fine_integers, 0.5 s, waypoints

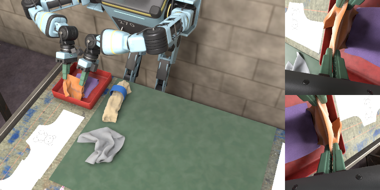R 529 -167 951, 57 13 -81, 82 -2 58, 4. L 529 -72 949, 57 -12 -82, -82 0 -57, 4. Base. Camera 1404 722 2158, -58 -31 -75, -44 90 -3
52929,-16712,95088,18896,19354,7398,408,52924,-7217,94928,-18749,19506,-7139,418,0,0,0

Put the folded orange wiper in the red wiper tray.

50456,-16719,94236,18952,19418,7243,0,50465,-7204,94057,-18784,19541,-7045,0,3,6,0
